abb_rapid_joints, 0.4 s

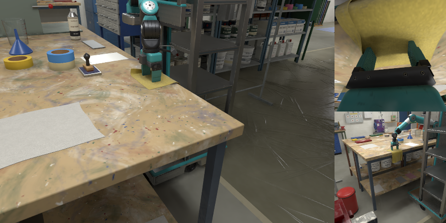R joints -69 66 71 0 44 -110, 431 438 894, 0 0 -100, 0 100 0, 80. Torso joints 771. Camera 881 1287 1245, -47 -74 -48, -85 52 3
MoveAbsJ [-69.4,65.8,70.5,-0.2,43.8,-110.5], vmax, fine, tool0;
g_MoveTo 79.5;
Set_torso [770.7];

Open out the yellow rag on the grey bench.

MoveAbsJ [-63.8,69.4,63.0,-0.2,47.7,-116.0], vmax, fine, tool0;
